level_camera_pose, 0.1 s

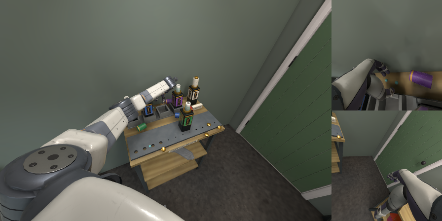R 587 373 -4, 0 100 0, 53 0 85, 96, tips 15 -12 123, 21 106 124, 4 106 125, -13 107 122, -28 104 102. L -47 568 696, 4 100 3, 80 -2 -60, 42, tips 15 -18 125, 23 -75 126, 6 -75 126, -10 -40 66, -21 -39 60. Base. Head 32 44. Camera 643, 0 69 72, 100 0 0
R647593249500600500553500585096t500500500i500500500m500500500r500500500l500500500 L488642424504600503580498440042t500500500i500500500m500500500r500500500l500500500 B500500500 E500500

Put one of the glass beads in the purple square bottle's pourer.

L487646425504600504583498444042
